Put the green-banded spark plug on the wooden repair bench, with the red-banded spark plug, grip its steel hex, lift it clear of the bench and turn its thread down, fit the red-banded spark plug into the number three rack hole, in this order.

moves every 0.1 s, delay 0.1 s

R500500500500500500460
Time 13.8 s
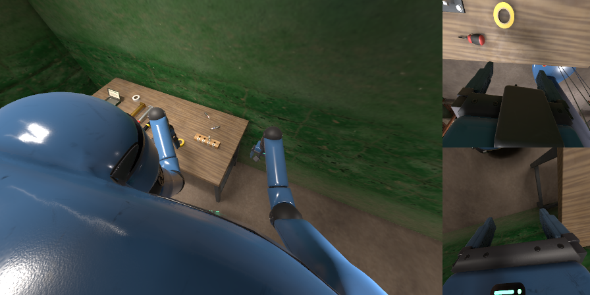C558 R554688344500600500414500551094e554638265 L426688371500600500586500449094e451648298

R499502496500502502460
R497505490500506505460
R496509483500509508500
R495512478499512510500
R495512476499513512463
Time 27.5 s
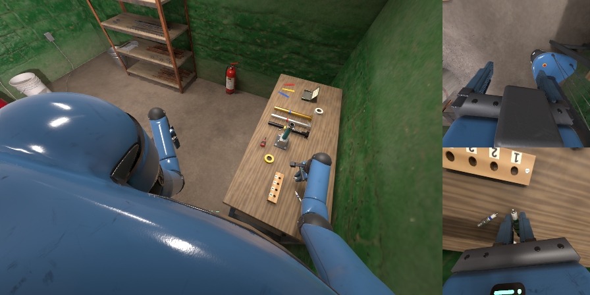C558 R612713327498600500505500600017e577639257 L426688371500600500586500449094e451648298

R511519503500492487500
R508524503500494490500
R505524502501496494500
R501522500
R500517500
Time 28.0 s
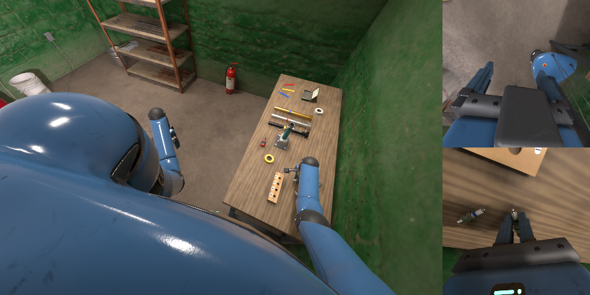C558 R616724329517599501493500600017e575638260 L426688371500600500586500449094e451648298

R500510500
R500505499
hold
hold
hold
R499500500500500500527
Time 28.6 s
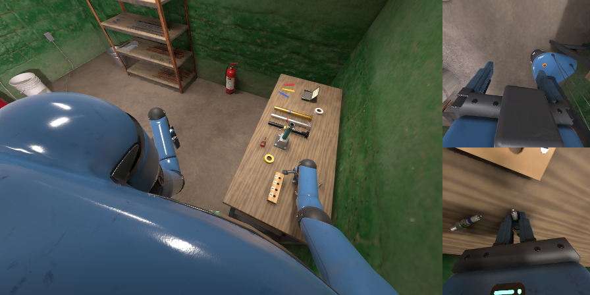C558 R616728329517599501494500600017e576636262 L426688371500600500586500449094e451648298

hold
R500499500
hold
hold
hold
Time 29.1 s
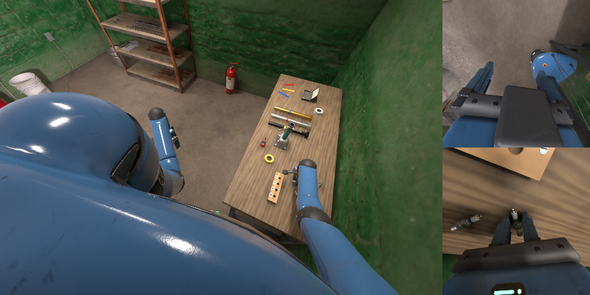C558 R616728329517599501494500600034e576636262 L426688371500600500586500449094e451648298

hold
hold
R500498500
R500488500
R501478499
R507474497500497500500
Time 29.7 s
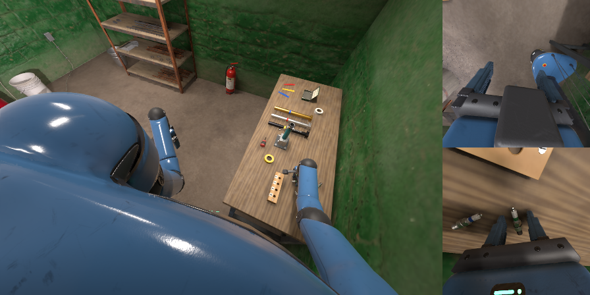C558 R616726329517599502494500600044e575637261 L426688371500600500586500449094e451648298

R514476494499492500500
R524487491499487500500
R532498489500484500500
R534504488500482500500
R534504488500482500500
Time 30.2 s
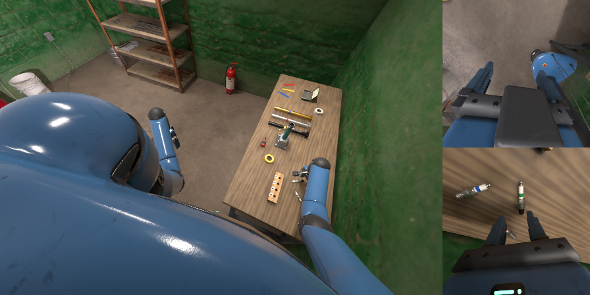C558 R626717325517599504476500597044e578639256 L426688371500600500586500449094e451648298

R532503489500483499500
R527502490500485499500
R521502492500488500500
R515501495500492500500
R508500497500496500500
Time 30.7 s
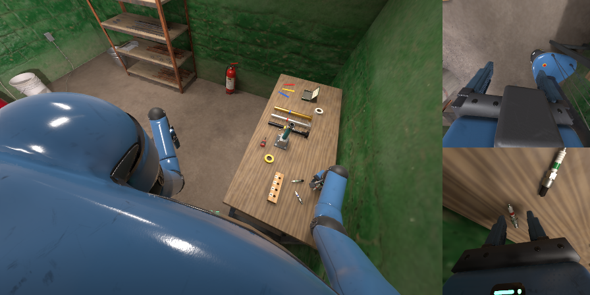C558 R642719320515598509448500586044e586637255 L426688371500600500586500449094e451648298

hold
R501499500
hold
hold
R501507499500499500500
R502514499
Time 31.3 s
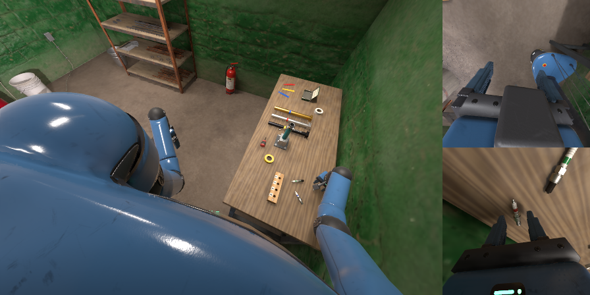C558 R644719319514599510445500584044e588636255 L426688371500600500586500449094e451648298

R501516499
R500514500
R500511500
R500509500
R500505500
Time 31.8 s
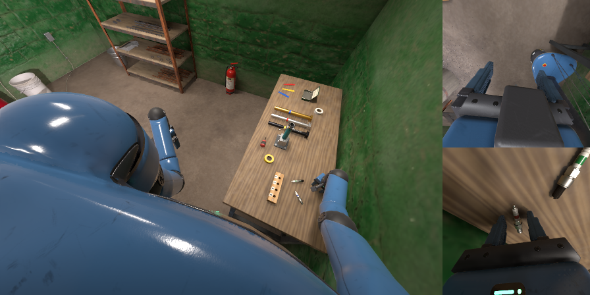C558 R645727319514599510444500583044e591632258 L426688371500600500586500449094e451648298

hold
hold
R500500500500500500460
R500500500500500500460
R500500500500500500460
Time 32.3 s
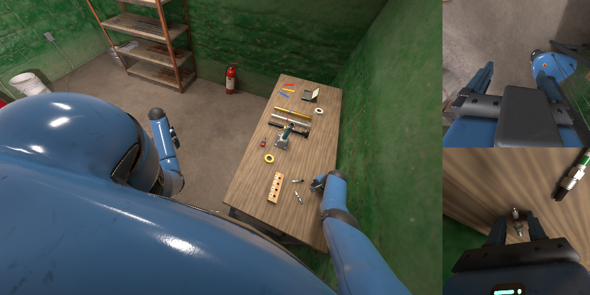C558 R645728319514599510445500583044e592631260 L426688371500600500586500449094e451648298

R500500500500500500461
hold
hold
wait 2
R500487500
R499475499
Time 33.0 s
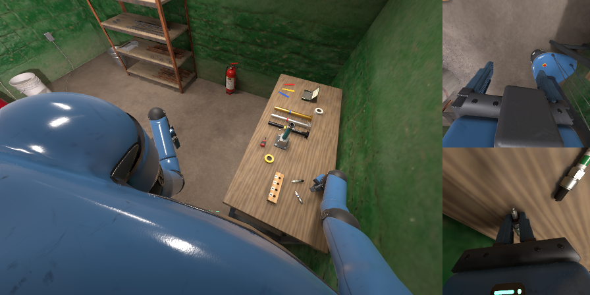C558 R645729319514599510445500583017e592631260 L426688371500600500586500449094e451648298

R494471498498503503500
R489471498497507506500
R485476499495510509500
R481482499494511511500
R480484500494512512500
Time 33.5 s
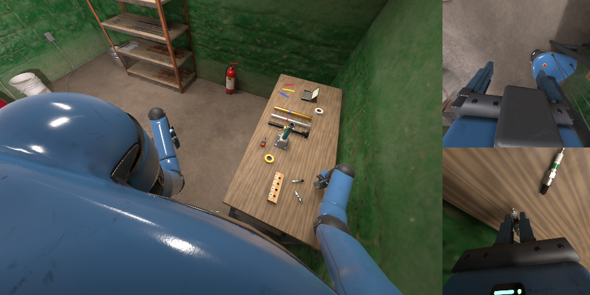C558 R641715318507600505452499588017e588636256 L426688372500600500586500449094e451648298

R480486499495513513500
R480487499496513514500
R479488498496513514500
R479488499496513513500
R480488499497513513500
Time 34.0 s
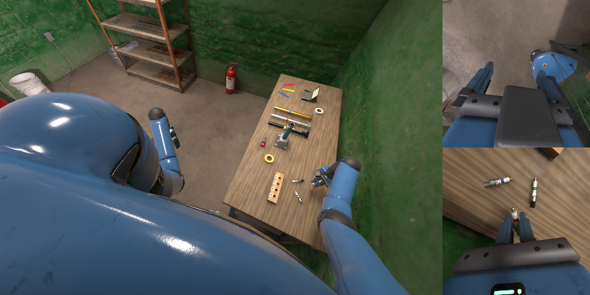C558 R630707318483599496475499597017e590632259 L426688371500600500586500449094e451648298

R480490499498512514500
R480491499499512514500
R481492499500513513500
R481492499500513513500
R480493499501512514500
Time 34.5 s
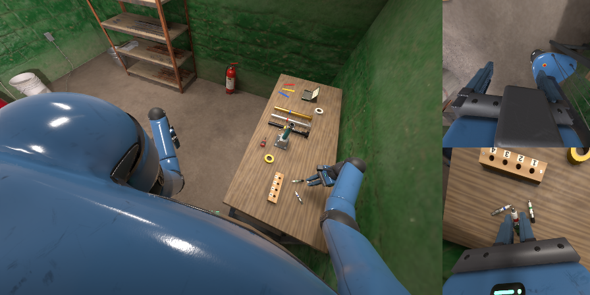C558 R619702317459591500499499600017e592632258 L426688371500600500586500449094e451648298

R481493499501512514500
R481495499502513514500
R481495499503513513500
R481496499504512513500
R481497499504512513500
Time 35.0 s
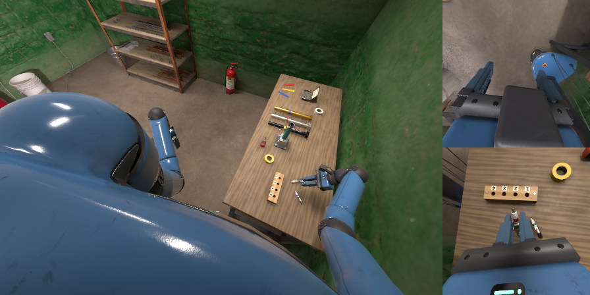C558 R608699317439578515523500597017e590637252 L426688371500600500586500449094e451648298

R481498499504513513500
R481498499505513513500
R482499498506513512500
R482500498507513512500
R481501498507512512500
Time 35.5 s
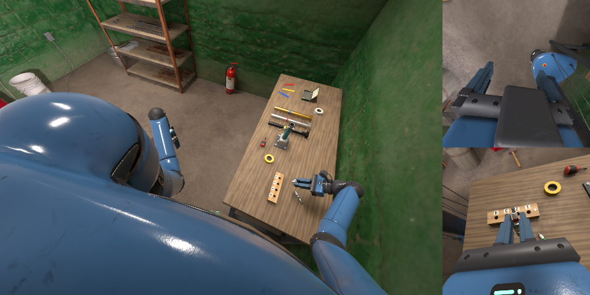C558 R598697316428559537546500589017e583644242 L426688371500600500586500449094e451648298

R481502498508512511500
R482503498508513511500
R482503498509513511500
R482504498509512510500
R482506498509512509500
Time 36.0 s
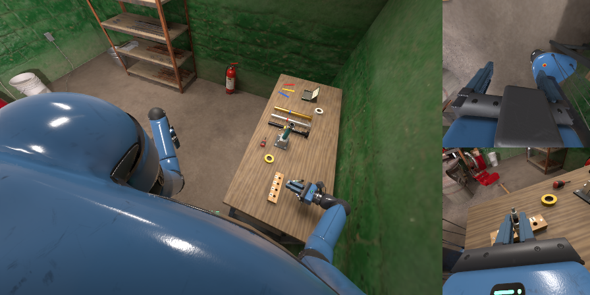C558 R588699315430536561566500575017e572650230 L426688371500600500586500449094e451648298

R484509498509512508500
R486513498508510507500
R491517499504506504500
R497519499
R500513500500500500500
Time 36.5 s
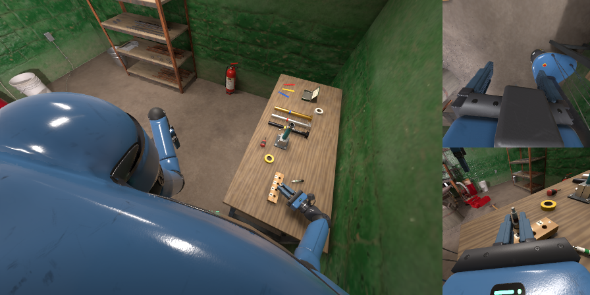C558 R580705315439518578579500562017e565652224 L426688372500600500586500449094e451648298

R500505500
hold
hold
hold
hold
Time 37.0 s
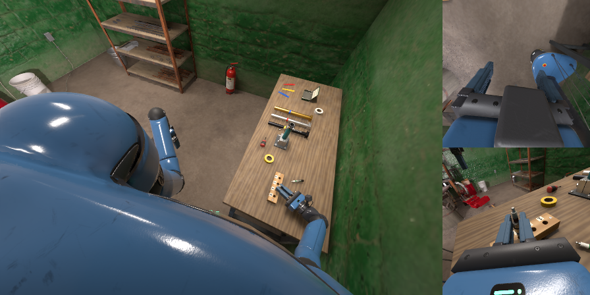C558 R580708314439518578579500562017e567651226 L426688371500600500586500449094e451648298

R501500500
R501502500500500501500
R501503500500500502500
R500504500
R500505500
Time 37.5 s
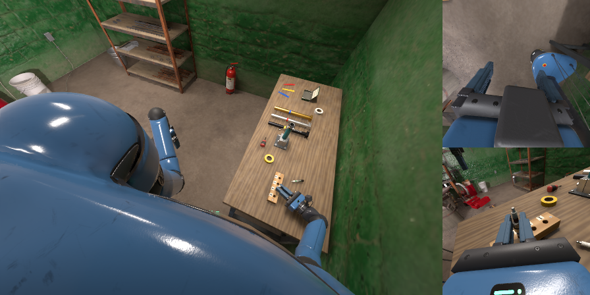C558 R580709314439517578579501562017e568651227 L426688371500600500586500449094e451648298

R500505500
R500505500
R499506500
R499506500
R499506500
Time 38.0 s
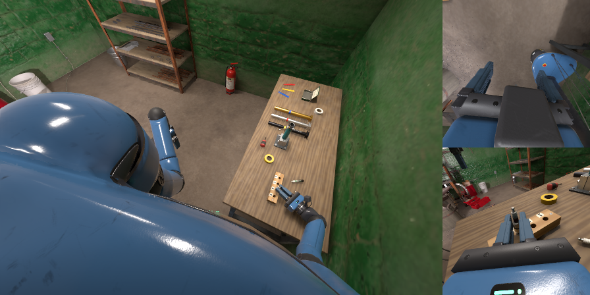C558 R580712315439517578579501561017e570650229 L426688371500600500586500449094e451648298

R499505500
R499505500
R499505500
hold
hold
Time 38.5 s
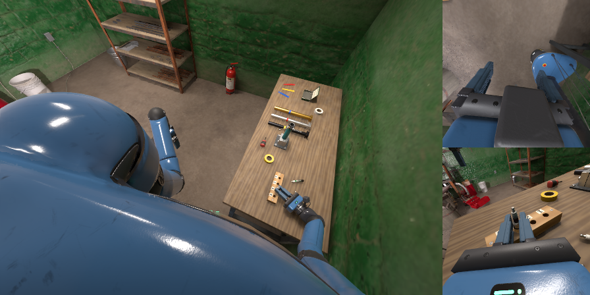C558 R580715315439517578579501561017e573649231 L426688371500600500586500449094e451648298

R500500500
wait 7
R500500500500500500527
hold
hold
hold
hold
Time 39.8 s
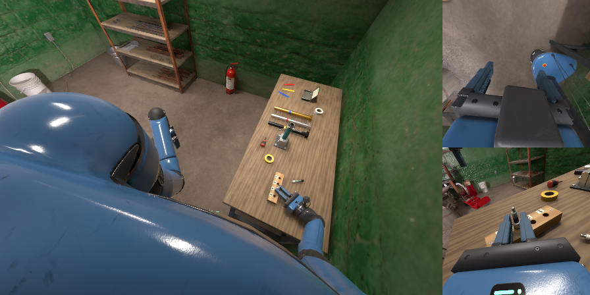C558 R580715315439517578579501562027e573649231 L426688371500600500586500449094e451648298

hold
hold
R504498494
R510495486
R514489481499500499500
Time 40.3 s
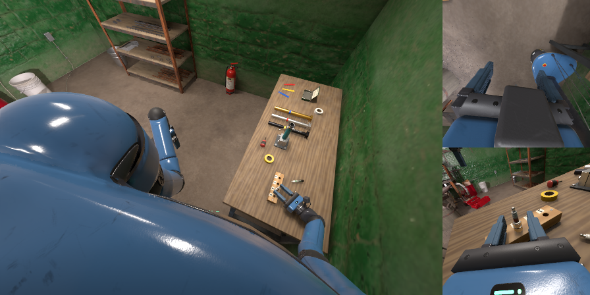C558 R581715314439517578579501562044e573649231 L426688371500600500586500449094e451648298

R516481479497500497500
R515475479495500495500
R514472480494500495500
R512475484495500495500
R509482489496500496500
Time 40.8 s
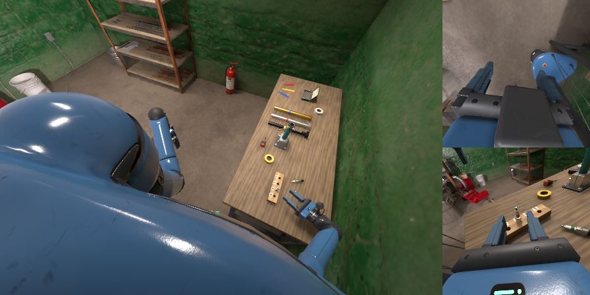C558 R589704303441526576579501561044e564652221 L426688372500600500586500449094e451648298

R505489495
hold
hold
R500500500
hold
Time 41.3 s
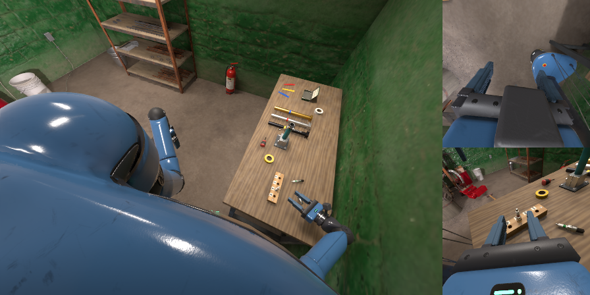C558 R592699300442531575579500561044e561653218 L426688371500600500586500449094e451648298

hold
hold
hold
hold
hold
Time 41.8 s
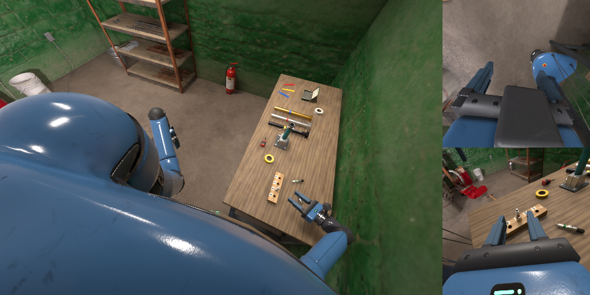C558 R592699300442531575579500561044e561653218 L426688371500600500586500449094e451648298

hold
hold
hold
hold
hold
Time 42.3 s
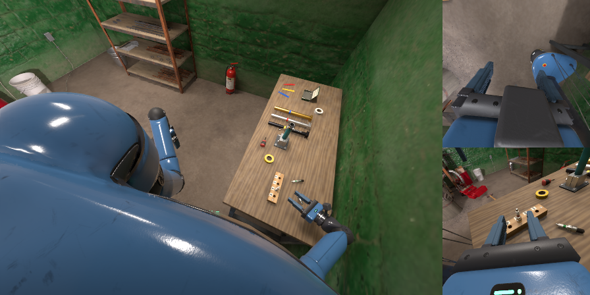C558 R592699300442531575579500561044e561653218 L426688371500600500586500449094e451648298

done
